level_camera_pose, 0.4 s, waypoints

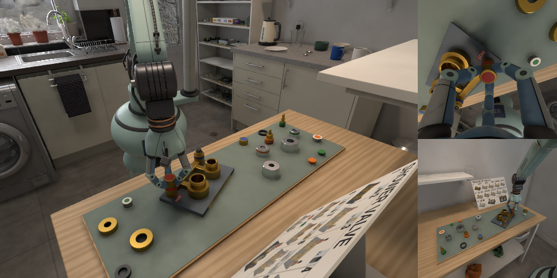R -107 393 467, 1 100 0, -94 0 34, 25, tips 0 -20 146, 21 6 145, -14 14 145. Base. Camera 469, -1 51 86, 100 2 0
R473598367501600500406500534025t500500500i500500500m500500500 B500500500

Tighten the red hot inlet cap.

R473598367500600500406500535029t500496500i503502500m497502500
